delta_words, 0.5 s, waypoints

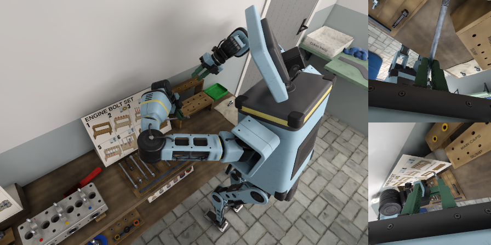R 105 641 843, -63 77 -4, 75 62 23, 32. L 37 811 725, 46 89 0, 23 -12 97, 9. Base. Camera 1002, 5 76 65, 100 -7 0

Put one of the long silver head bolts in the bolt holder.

R away 1 L right 15 up 95 away 82 tipnear 6 ccw 25 tipright 20 close 9 B500500500
